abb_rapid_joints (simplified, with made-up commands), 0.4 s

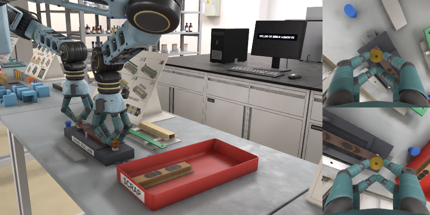R joints 80 43 -116 121 -115 67 -32, 335 -132 920, 0 0 -100, 44 -90 0, 21, tips 19 -18 129, 19 19 130, -19 5 126, -19 -5 126. L joints 66 40 -100 117 -118 77 47, 343 105 920, 0 0 -100, 82 -57 0, 21, tips 18 19 130, 19 -19 131, -19 -5 126, -19 5 126. Torso joints 831. Base. Camera -53 -843 1232, 60 75 -27, 78 -62 0
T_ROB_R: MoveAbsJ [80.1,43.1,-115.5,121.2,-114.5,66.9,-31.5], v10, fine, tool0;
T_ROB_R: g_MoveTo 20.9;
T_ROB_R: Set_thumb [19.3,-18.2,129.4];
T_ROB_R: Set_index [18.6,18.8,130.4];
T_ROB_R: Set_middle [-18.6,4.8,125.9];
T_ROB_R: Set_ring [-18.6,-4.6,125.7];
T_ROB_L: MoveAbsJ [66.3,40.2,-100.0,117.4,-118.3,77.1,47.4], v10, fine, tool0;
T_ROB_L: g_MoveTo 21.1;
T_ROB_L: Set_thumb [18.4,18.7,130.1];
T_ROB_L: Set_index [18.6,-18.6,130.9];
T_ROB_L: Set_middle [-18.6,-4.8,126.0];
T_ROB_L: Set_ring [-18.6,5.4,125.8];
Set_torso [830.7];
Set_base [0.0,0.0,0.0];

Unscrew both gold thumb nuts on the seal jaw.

T_ROB_R: MoveAbsJ [88.2,41.1,-122.9,118.4,-108.9,61.3,-101.7], v100, fine, tool0;
T_ROB_R: g_MoveTo 5.5;
T_ROB_R: Set_thumb [18.1,9.7,115.4];
T_ROB_R: Set_index [18.6,-24.2,101.4];
T_ROB_R: Set_middle [-18.6,-23.1,104.9];
T_ROB_R: Set_ring [-18.6,22.4,105.7];
T_ROB_L: MoveAbsJ [58.3,39.7,-89.7,113.7,-120.9,82.0,109.7], v150, fine, tool0;
T_ROB_L: g_MoveTo 5.7;
T_ROB_L: Set_thumb [18.3,-4.4,120.1];
T_ROB_L: Set_index [18.6,16.2,111.0];
T_ROB_L: Set_middle [-18.6,14.2,113.9];
T_ROB_L: Set_ring [-18.6,-12.6,115.0];
Set_base [0.2,0.1,0.0];
